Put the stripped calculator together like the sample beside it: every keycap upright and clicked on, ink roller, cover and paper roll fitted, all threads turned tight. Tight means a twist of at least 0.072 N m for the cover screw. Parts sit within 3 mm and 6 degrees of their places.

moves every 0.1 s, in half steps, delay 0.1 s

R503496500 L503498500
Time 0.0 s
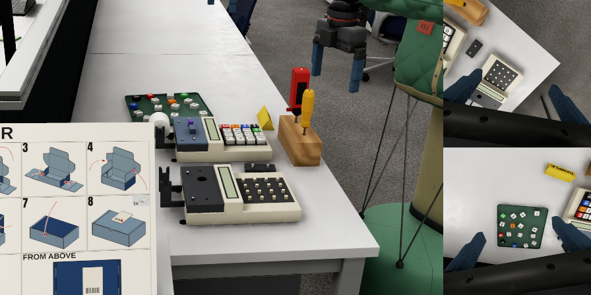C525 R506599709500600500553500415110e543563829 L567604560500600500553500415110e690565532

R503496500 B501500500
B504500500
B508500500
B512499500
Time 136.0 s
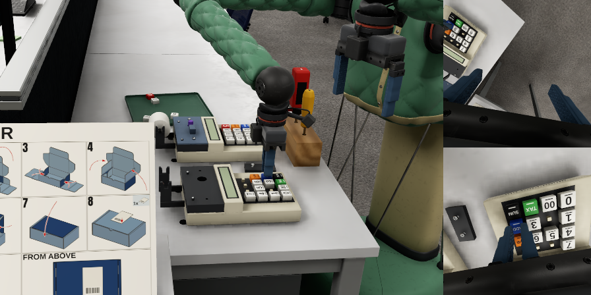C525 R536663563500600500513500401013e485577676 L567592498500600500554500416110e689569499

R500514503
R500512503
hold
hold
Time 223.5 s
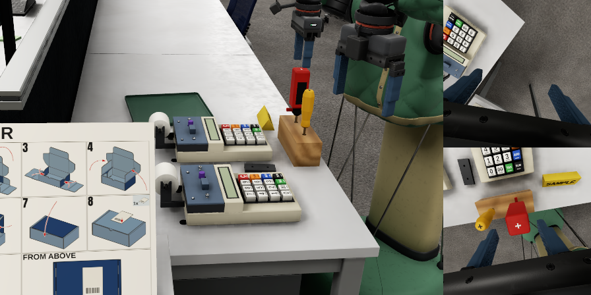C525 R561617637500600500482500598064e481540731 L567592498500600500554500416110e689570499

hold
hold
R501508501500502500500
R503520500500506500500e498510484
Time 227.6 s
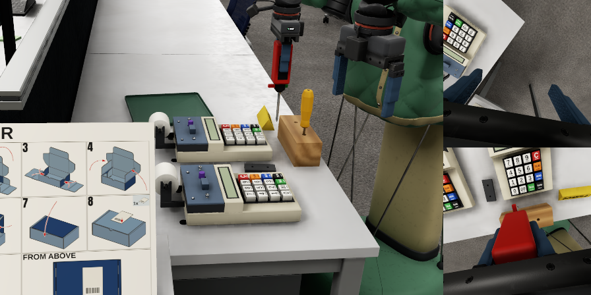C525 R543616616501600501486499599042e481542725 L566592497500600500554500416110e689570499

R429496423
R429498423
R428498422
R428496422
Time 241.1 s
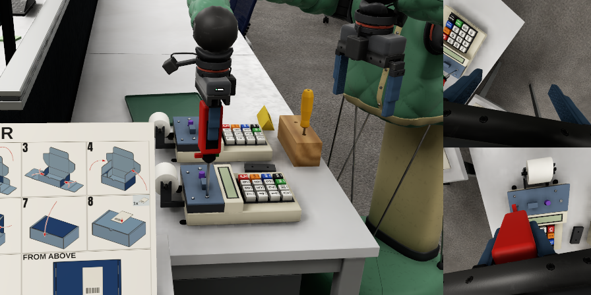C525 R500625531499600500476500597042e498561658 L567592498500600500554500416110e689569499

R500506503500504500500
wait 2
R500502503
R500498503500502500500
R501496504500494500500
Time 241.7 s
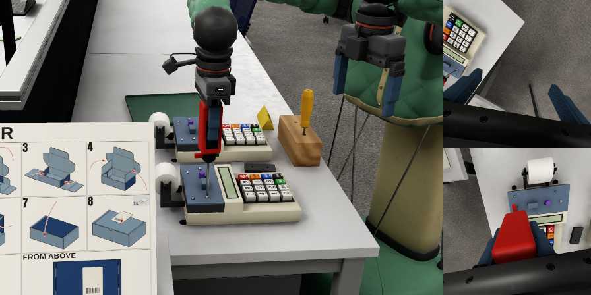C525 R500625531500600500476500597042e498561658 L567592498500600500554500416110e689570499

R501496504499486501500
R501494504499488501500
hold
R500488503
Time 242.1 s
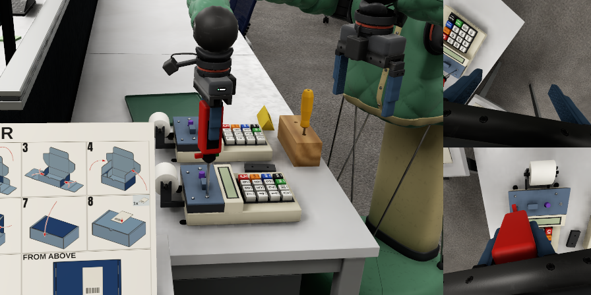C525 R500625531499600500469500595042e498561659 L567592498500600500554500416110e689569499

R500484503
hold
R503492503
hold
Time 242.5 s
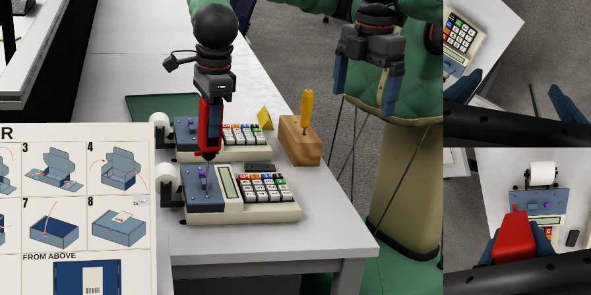C525 R500624531499600500469500595042e498561659 L567592498500600500554500416110e689569499

hold
R504472513
R509450528500502500500
R521448559500504500500
R533464590
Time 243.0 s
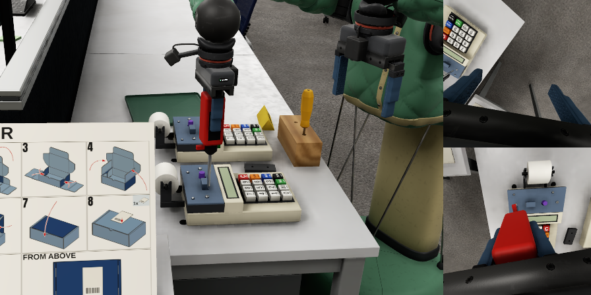C525 R501619533499600500470500595042e497558661 L566592497500600500554500416110e689569499

R537482603501504499500
R537492605501504499500
R539498607501504499500
R540496605501504499500e473490571
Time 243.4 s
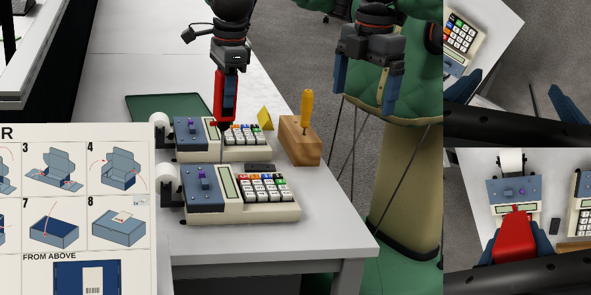C525 R509615553499600500472500596042e489552679 L567592498500600500554500416110e689569499

R543496603501506499500e477492567
R547496604e478494568
R550496604501504499500e483494564
R551496602501504499500e485494561
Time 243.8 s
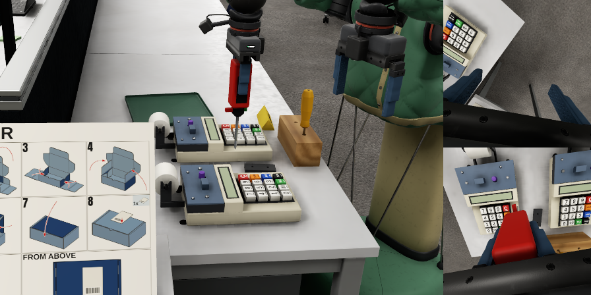C525 R518615574499600500476500597042e484548697 L567592498500600500554500416110e689570499

R555498598501504499500e487496557
R558498595501504499500e490494554
R561496595500504500500
R564496595500506500500
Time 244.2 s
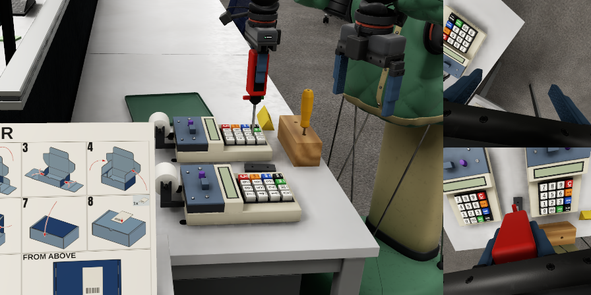C525 R529615595499600500479500598042e481545711 L567592498500600500554500416110e689570499

R567496592501506499500
R568496588501504499500
R569498587501504499500e501492531
R571498588501504499500e503486531
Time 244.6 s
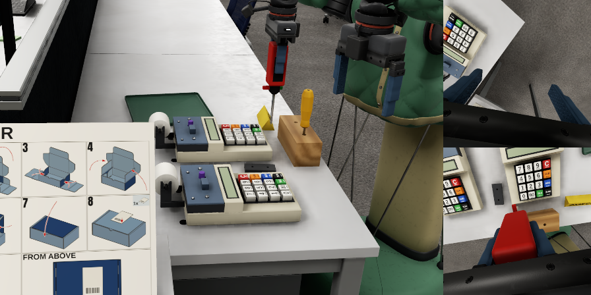C525 R543615614499600500482500598042e481542723 L567592498500600500554500416110e689570499

R569500587501504499500
R565504580500504500500
R548514560
R530520538501502499500
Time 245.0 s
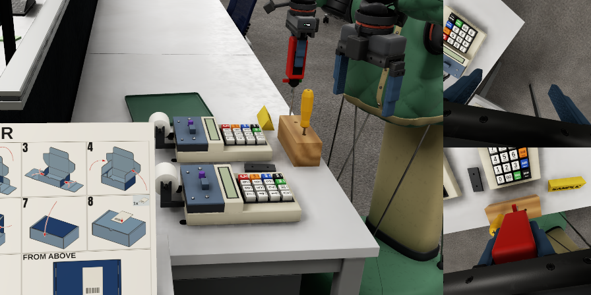C525 R558616632499600500485500599042e482539730 L567592498500600500554500416110e689570499

R513516518
hold
hold
hold
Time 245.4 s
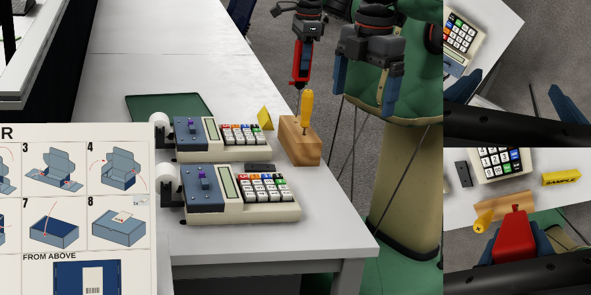C525 R561619636499600500486499599042e481540730 L566592497500600500554500416110e689570499

R504504504
R504512504
R503516503
R501520501
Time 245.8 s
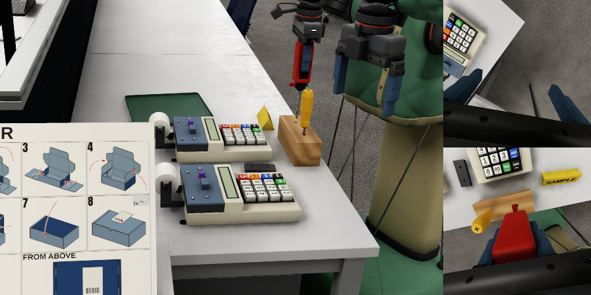C525 R562621637499600500486499599042e481541729 L567592498500600500554500416110e689570499

R500530503e494520486
R500538503e491524486
R500544503e490530485
R500546503e488534483
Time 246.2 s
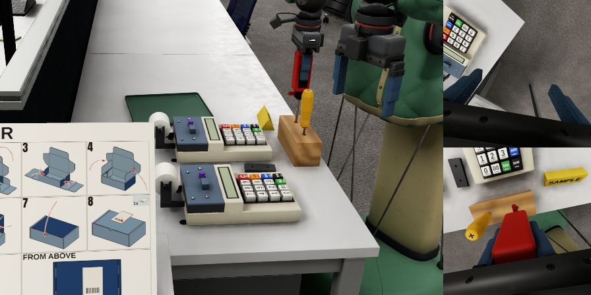C525 R562628637499600500486500599042e480544727 L567592498500600500554500416110e689570499

R501542504e490532485
R501536504e491528486
R503518503e496518490
R501502501e497508494
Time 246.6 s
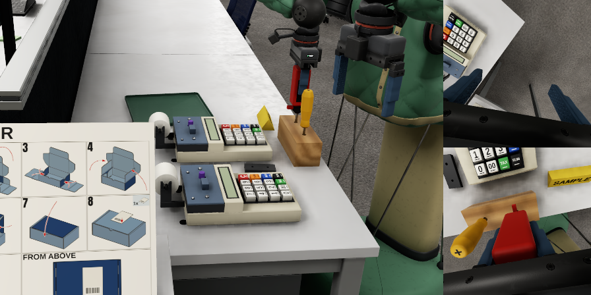C525 R562638637499600500486500599042e478550724 L567592498500600500554500416110e689570499

Re497508497
hold
R501498504500500500516
hold
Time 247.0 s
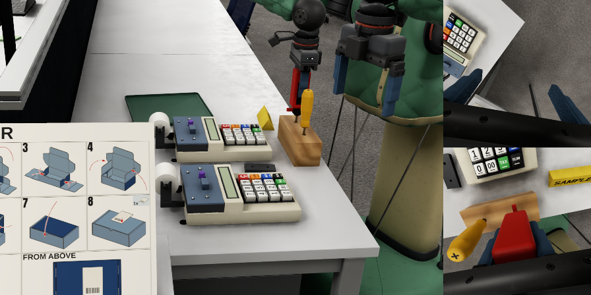C525 R562639637499600500486499599042e478550724 L567592498500600500554500416110e689570499

hold
hold
R500494503
R500474503
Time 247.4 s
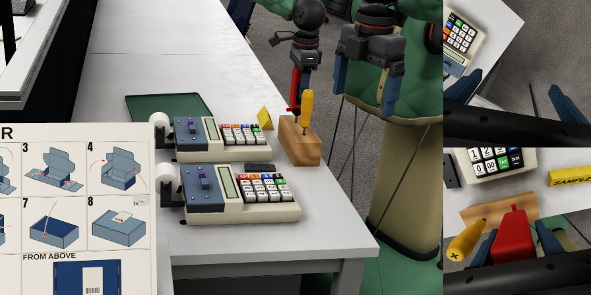C525 R562639637499600500486499599058e478550724 L567592498500600500554500416110e689570499

R501448501
R501420501e512458522
R499406504e513452532
R485406516e511464552
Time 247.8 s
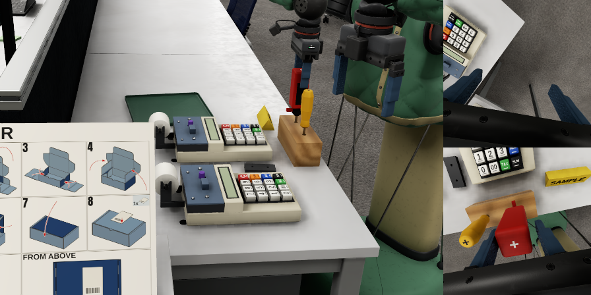C525 R562629637499600500486499599058e480544727 L567592498500600500554500416110e689570499

R465418530e505482575
R444450549499500499500e499510602
R429478562e496532613
R422494566e498542617
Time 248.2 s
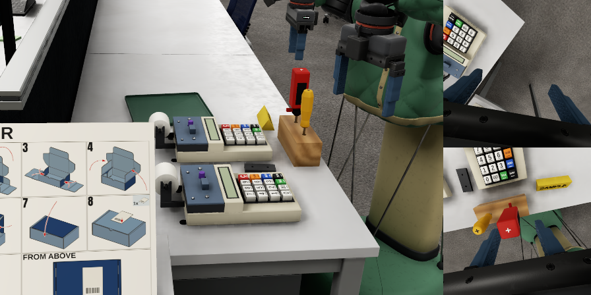C525 R555613642499600500486500599058e482539743 L567592498500600500554500416110e688570499

R426498562e503542603
R441500549e506534581
R461498535
R482498516
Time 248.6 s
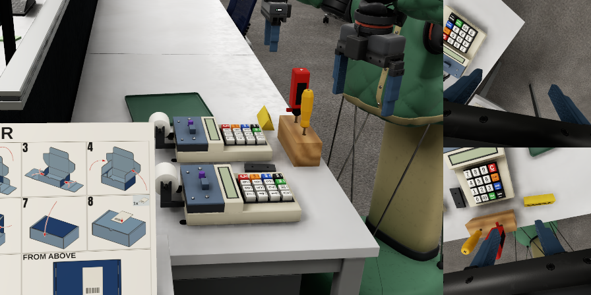C525 R540612655500600499486501599058e483547767 L567592498500600500554500416110e689570499

R494498506
hold
hold
hold
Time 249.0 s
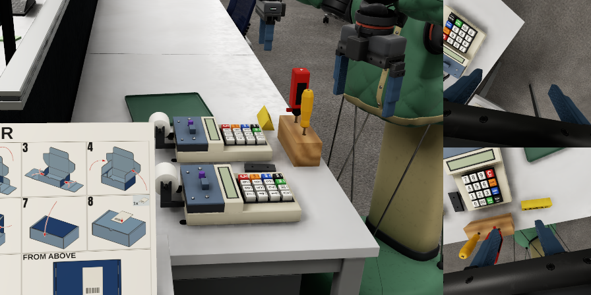C525 R537612657500600500486500599058e484548770 L567592497500600500554500416110e689570499

hold
hold
hold
hold
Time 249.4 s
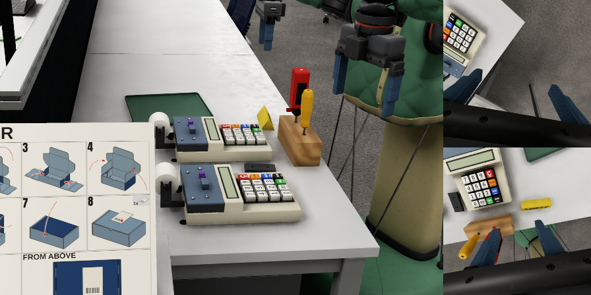C525 R537612657500600500486500599058e484548770 L567592498500600500554500416110e689570499

hold
hold
hold
hold
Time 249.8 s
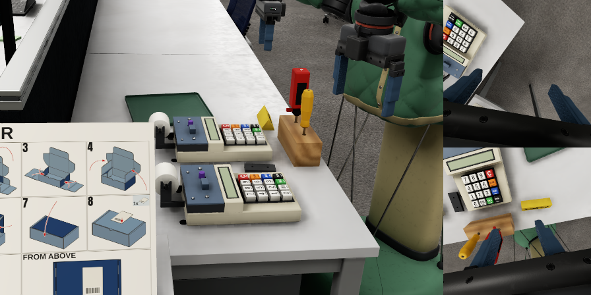C525 R537612657500600500486500599058e484548770 L567592498500600500554500416110e689570499

hold
hold
hold
hold
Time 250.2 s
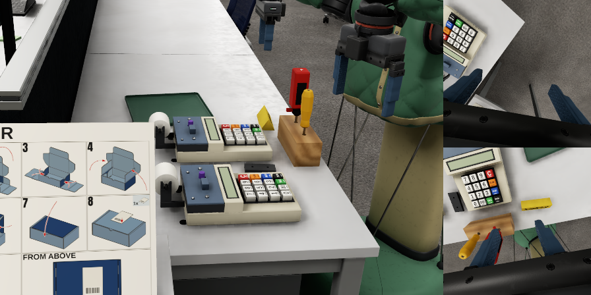C525 R537612657500600500486500599058e484548770 L567592498500600500554500416110e689570499

done
